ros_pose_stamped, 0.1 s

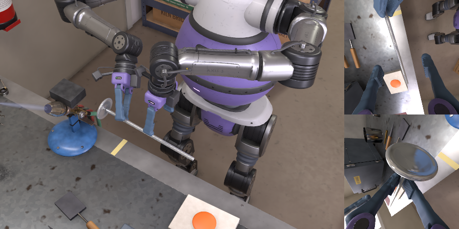R 556 -75 171, 70 36 -62, -64 -8 -76, 8. L 549 49 231, 0 -9 -100, -100 0 0, 84. Camera 1179 477 1081, -57 -35 -74, -53 85 1
right_pose: {position: {x: 0.5556, y: -0.0751, z: 0.1705}, orientation: {x: -0.711, y: 0.552, z: -0.181, w: 0.397}}
right_gripper: {position: 0.0084}
left_pose: {position: {x: 0.5492, y: 0.0491, z: 0.2312}, orientation: {x: 0.707, y: -0.706, z: 0.032, w: 0.028}}
left_gripper: {position: 0.0841}

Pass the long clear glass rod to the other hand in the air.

right_pose: {position: {x: 0.5554, y: -0.0751, z: 0.1708}, orientation: {x: -0.710, y: 0.552, z: -0.181, w: 0.397}}
right_gripper: {position: 0.0056}
left_pose: {position: {x: 0.5357, y: 0.0787, z: 0.2642}, orientation: {x: 0.707, y: -0.706, z: 0.030, w: 0.031}}
left_gripper: {position: 0.0997}
